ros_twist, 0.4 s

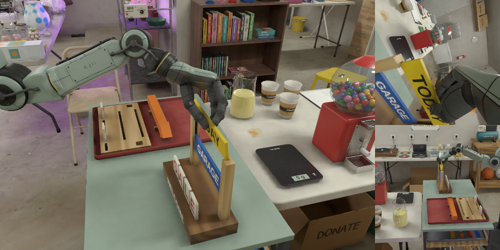R 330 -670 270, -38 -48 -79, 66 -74 13, 2, tips 20 43 148, 28 64 150, 6 64 150, -16 59 146. Base. Camera -287 -861 650, 79 33 -52, 39 -92 1

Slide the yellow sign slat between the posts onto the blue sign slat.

twist: {linear: {x: 0.012, y: -0.011, z: -0.008}, angular: {x: 0.24, y: 0.19, z: 0.00}}
gripper: {position: 0.000}
thumb: {thumb_x: 0.000, thumb_y: 0.000, thumb_z: 0.000}
index: {index_x: 0.000, index_y: 0.000, index_z: 0.000}
middle: {middle_x: 0.000, middle_y: 0.000, middle_z: 0.000}
ring: {ring_x: 0.000, ring_y: 0.000, ring_z: 0.000}
cmd_vel: {linear: {x: 0.000, y: 0.000}, angular: {z: 0.000}}
